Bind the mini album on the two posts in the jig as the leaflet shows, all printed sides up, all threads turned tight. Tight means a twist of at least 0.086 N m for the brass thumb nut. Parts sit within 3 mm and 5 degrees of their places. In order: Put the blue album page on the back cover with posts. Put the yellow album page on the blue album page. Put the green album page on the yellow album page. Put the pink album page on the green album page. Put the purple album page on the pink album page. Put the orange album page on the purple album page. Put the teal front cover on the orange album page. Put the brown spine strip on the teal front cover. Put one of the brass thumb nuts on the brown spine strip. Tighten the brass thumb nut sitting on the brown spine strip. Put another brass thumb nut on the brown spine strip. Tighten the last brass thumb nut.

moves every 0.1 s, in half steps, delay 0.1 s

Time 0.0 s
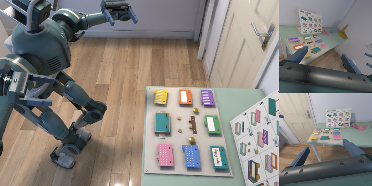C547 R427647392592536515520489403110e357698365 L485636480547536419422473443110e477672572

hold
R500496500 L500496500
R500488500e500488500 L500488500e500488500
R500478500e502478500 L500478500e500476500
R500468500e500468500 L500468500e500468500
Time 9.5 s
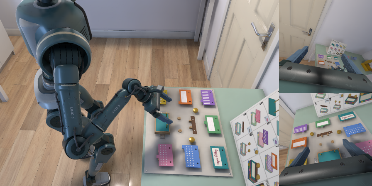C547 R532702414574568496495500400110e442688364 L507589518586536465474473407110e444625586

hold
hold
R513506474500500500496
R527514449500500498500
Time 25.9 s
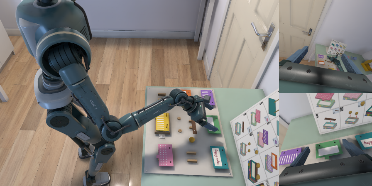C547 R583715414579562497496500400108e472691384 L507589518586536465474473407110e444625586

R524530496
R519534497
R509530498500498498500
R500518498
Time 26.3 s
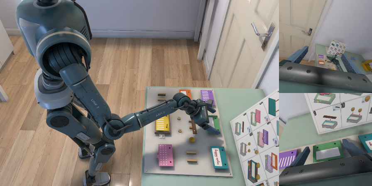C547 R587721413579561497497500400108e474691385 L507589518586536465474473407110e444625586

R498508500500500500500
R500502500
hold
R500500498500500500488
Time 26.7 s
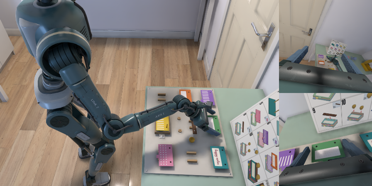C547 R587722413579561497497500400108e473691386 L507589518586536465474473407110e444625586

hold
R500500500
hold
hold
R500500500500500500496
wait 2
R496476501e498502500
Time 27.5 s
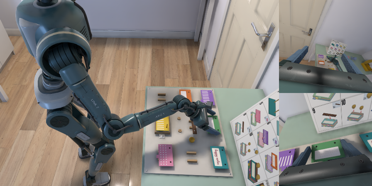C547 R587722413579561497497500400099e473691385 L507589518586536465474473407110e444625586

R487454501e494500490
R454456501e473504477
R421468501e447512466
R403482503e431514464
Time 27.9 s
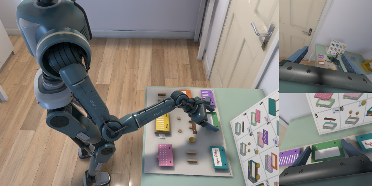C547 R579714413579561498497500400099e467692381 L507589518586536465474473407110e444625586

R398492504500500502500e426512467
R396496503e421510470
R394496503e418506474
R392494504e416500475
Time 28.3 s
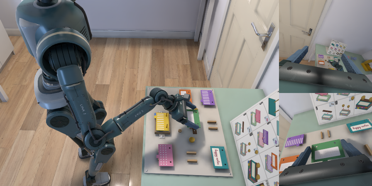C547 R557712414579562498497500400099e449694374 L507589518586536465474473407110e444625586

R394496505501500502500e417496479
R402496505e419492484
R410498505
R431504504
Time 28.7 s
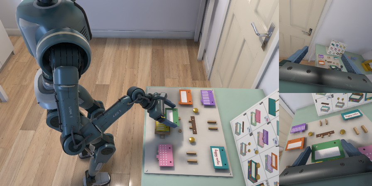C547 R534711415578563499497501400099e431692370 L507589518586536465473473407110e444625586

R454510501
R477508501
hold
hold
